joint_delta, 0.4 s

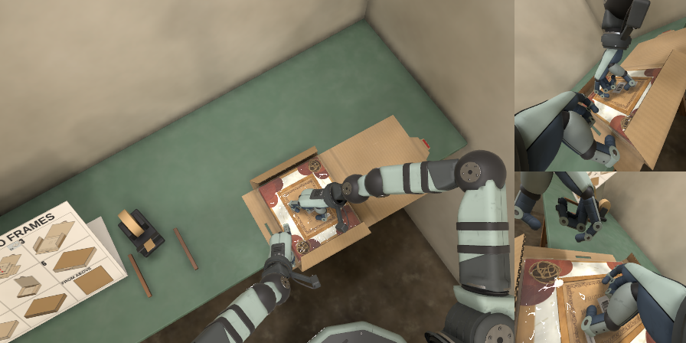R joints 118 42 29 106 6 -2 -55, 504 -170 813, -13 22 -97, 87 50 0, 28, tips 13 12 90, 13 68 91, 6 36 62, -8 34 55. L joints 113 11 49 112 16 27 -27, 463 -80 851, -1 -29 -96, -84 52 -15, 30, tips 13 -10 91, 13 -67 91, 5 -37 62, -8 -34 55. Torso joints 672. Base. Camera 263 91 2099, 31 -17 -93, -62 -78 -6

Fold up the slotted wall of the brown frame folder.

R464491501482479509492499t500500500i500501500m500500500r500500500 L320608366498082590065499t500499500i500500500m500500499r500500500 B500500500
